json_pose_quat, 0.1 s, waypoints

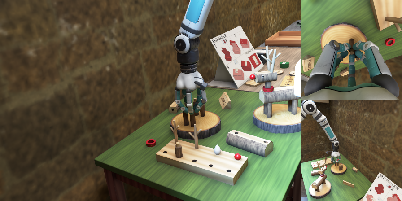R 559 -3 105, 1 0 -100, 100 10 1, 20, tips 0 -18 146, 17 -5 146, 10 15 146, -10 14 146, -17 -6 146. Base. Camera 33 832 544, 61 -70 -36, -78 -61 -13
{"arm": {"position": [0.559, -0.003, 0.105], "rotation": [0.002, 0.672, 0.741, 0.005], "gripper": 0.020, "thumb": [0.000, -0.018, 0.146], "index": [0.017, -0.005, 0.146], "middle": [0.010, 0.015, 0.146], "ring": [-0.010, 0.014, 0.146], "little": [-0.017, -0.006, 0.146]}, "base": [0.000, 0.000, 0.000]}

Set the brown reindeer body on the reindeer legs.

{"arm": {"position": [0.559, -0.003, 0.111], "rotation": [-0.002, 0.672, 0.741, 0.004], "gripper": 0.021, "thumb": [0.000, -0.019, 0.146], "index": [0.018, -0.006, 0.146], "middle": [0.011, 0.015, 0.147], "ring": [-0.011, 0.015, 0.146], "little": [-0.018, -0.006, 0.146]}}
